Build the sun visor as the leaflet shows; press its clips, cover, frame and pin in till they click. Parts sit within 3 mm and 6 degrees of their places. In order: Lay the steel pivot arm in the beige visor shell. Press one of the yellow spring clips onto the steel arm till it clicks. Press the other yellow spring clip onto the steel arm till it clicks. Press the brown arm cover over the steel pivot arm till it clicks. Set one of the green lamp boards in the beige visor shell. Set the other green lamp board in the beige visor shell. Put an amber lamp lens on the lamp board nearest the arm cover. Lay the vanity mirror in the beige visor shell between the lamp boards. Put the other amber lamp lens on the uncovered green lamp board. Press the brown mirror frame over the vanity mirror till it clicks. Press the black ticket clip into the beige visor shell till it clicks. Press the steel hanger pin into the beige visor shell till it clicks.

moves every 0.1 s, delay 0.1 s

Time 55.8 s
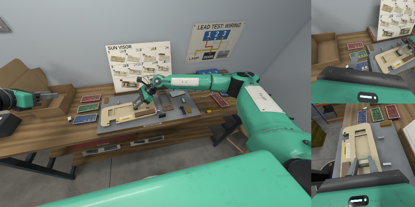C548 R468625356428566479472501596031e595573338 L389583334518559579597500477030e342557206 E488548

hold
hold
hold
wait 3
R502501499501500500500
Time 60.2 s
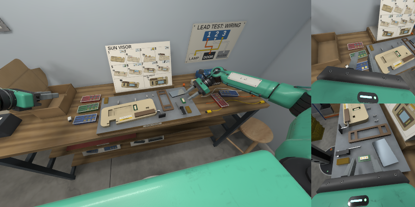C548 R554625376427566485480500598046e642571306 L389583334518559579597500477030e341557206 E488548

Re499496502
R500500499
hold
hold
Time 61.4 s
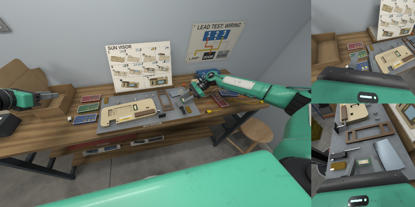C548 R548631375427566486480500598046e639572308 L389583334518559579597501477030e341557206 E488548

R500500499
R500499499500500499460
R500499499500500499460
R501499499501500500460
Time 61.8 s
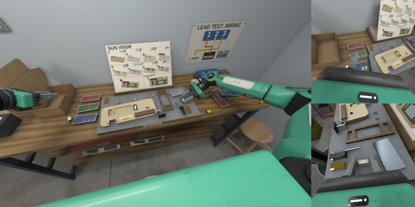C548 R548631375427567486481500598031e639572308 L389583334518559579597501477030e341557206 E488548

R501499499501500500490
R501499499500500500490
R500495500500500500490
R500490500
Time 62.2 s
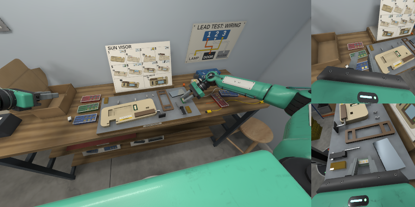C548 R548630375427567486481499598031e640572308 L389583334518559579597501477030e341557206 E488548

R500487499
R498486498
R488484496
R476484493
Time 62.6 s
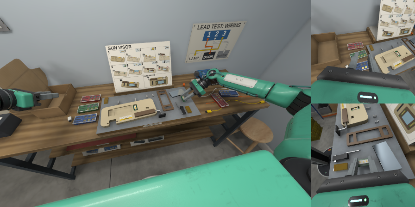C548 R547625375427567486481499598031e640570308 L389583334518559579597501477030e341557206 E488548

R462490489500499500500
R452496487e483500519
R446499485500499501500e479502522
R446499485500499500500e477501523
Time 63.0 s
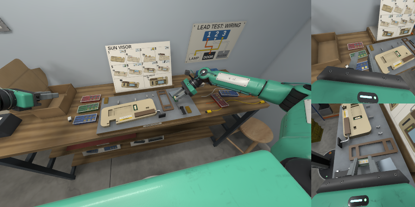C548 R530622371427567485480499598031e636570312 L389583335518559579597501477030e341558206 E488548

R448499485500499500500
R448498485500499500500
R448499486500499500500
R446499485
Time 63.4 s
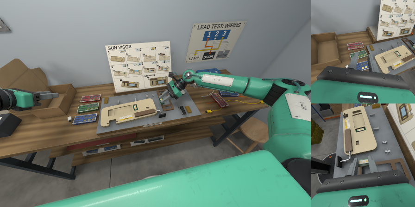C548 R504622364428567483477500597031e622571324 L389583334518559579597501477030e341557206 E488548

R447499485500499501500e464499524
R448499486500498501500
R447499486
R447500485500499500500
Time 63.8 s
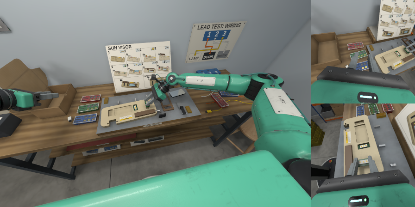C548 R481623358428567481475500597031e607571334 L389583334518559579597500477030e342557206 E488548

R447499485
R448498485500499500500e453496517
R448498485
R448498486501499500500
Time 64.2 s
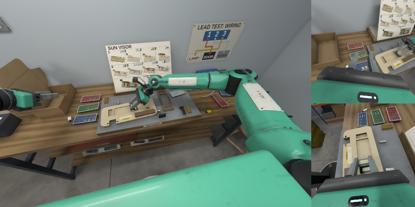C548 R458622352428567480474501596031e587570341 L389583334518559579597500477030e342557206 E488548

R449500486
R450499486500499500500
R460499489
R472500492
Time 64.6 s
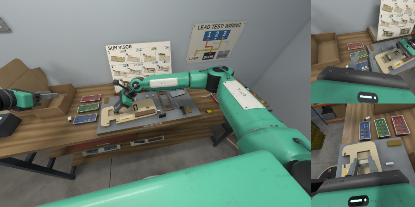C548 R437623346429567478472501596031e567570344 L389583334518559579597500477030e342557206 E488548

R486502496
R497503497
R502503499
R502503499
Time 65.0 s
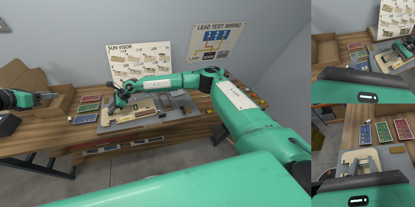C548 R433624345429567479472501596031e563571344 L389583334518559579597500477030e342557206 E488548

hold
hold
hold
R501499499
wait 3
R499499499500500502500
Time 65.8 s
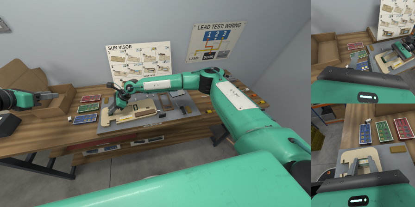C548 R433625345429567479472501596031e563571344 L389583334518559579597500477030e342557206 E488548

R497499499501501503500
R498500499501501503500
R500501499
R501503499
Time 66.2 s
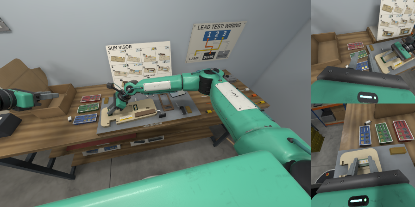C548 R432625345426565480473499596031e564573344 L389583334518559579597500477030e342557206 E488548

R501503500
R501504499
R501503499
R501502499
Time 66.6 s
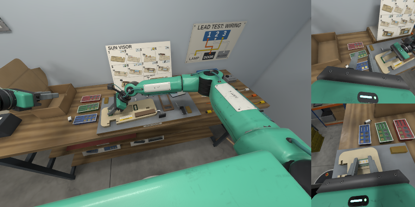C548 R432627345426565480473499596031e563574344 L389583334518559579597500477030e342557206 E488548

hold
hold
hold
R501498499500500500511
hold
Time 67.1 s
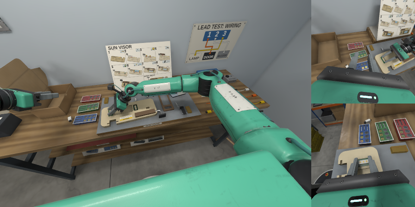C548 R432628345426565480473499596033e563574344 L389583334518559579597500477030e342557206 E488548

R501499499
hold
R501497499
R501494499
R500490502e497493501
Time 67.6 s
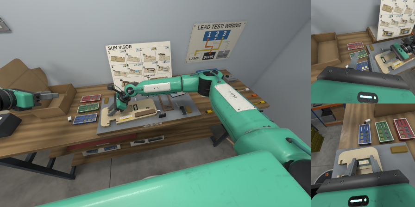C548 R432627345426565480473499596042e563574344 L389583334518559579597500477030e342557206 E488548

R498489508500501499500
R493490520500502497500
R488495534501503495500
R484497544501504494500
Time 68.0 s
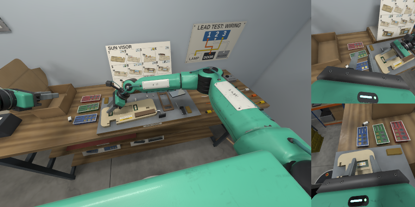C548 R430623352428567481475500597042e558571344 L389583334518559579597500477030e342557206 E488548

R482498548501505494500
R484498542501505495522
R489498532501504496500
R494499521
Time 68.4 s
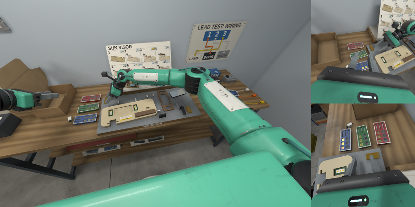C548 R423623369432572486480501598043e547570342 L389583334518559579597500477030e342557206 E488548

R498501509501501499500
R500504502
R501503499
R501502499
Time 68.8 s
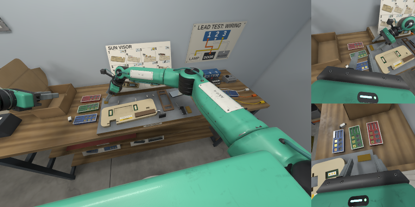C548 R421624374434574487482501598064e541571341 L389583334518559579597500477030e342557206 E488548

hold
R501500499
hold
hold
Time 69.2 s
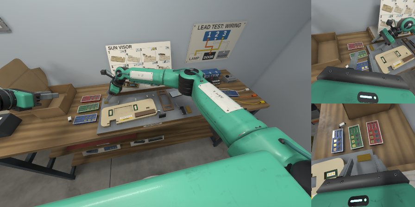C548 R421625374434574488482501598064e541571341 L389583334518559579597500477030e342557206 E488548

hold
R494502498
R487506497501500501500
R488510497
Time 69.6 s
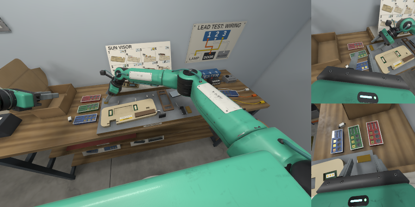C548 R418626374434574488482500598064e538573340 L389583334518559579597500477030e342557206 E488548

R494511499
R499509499
R501504499
R501501499
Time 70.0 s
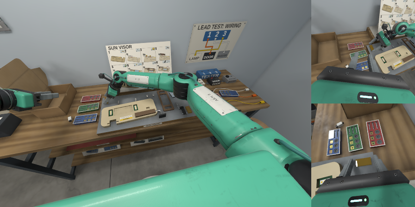C548 R416631374433574488482500598064e535575339 L389583334518559579597500477030e342557206 E488548

hold
hold
R501498499501500500460
R502498499501500500460
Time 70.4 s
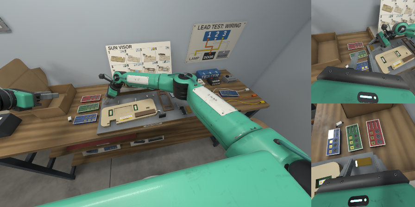C548 R416631374434574488482499598051e535575339 L389583334518559579597500477030e342557206 E488548

R502499499500500500460
R501499499500500500490
R501498499500500500490
R501494499500500500490
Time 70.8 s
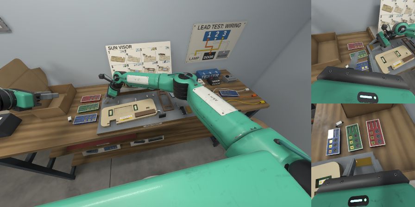C548 R416631374434574489482499598049e535575339 L389583334518559579597500477030e342557206 E488548

R501490499
R502487499
R504486498
R512485496500499501500
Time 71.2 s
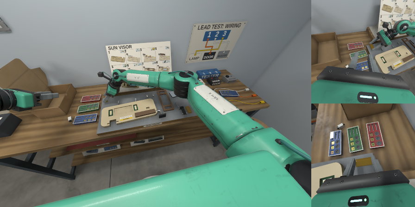C548 R416626374434574489482499598049e537572340 L389583334518559579597500477030e342557206 E488548

R522484493
R536489489500498500500
R546495484500497500500
R552498483499496500500e551493506
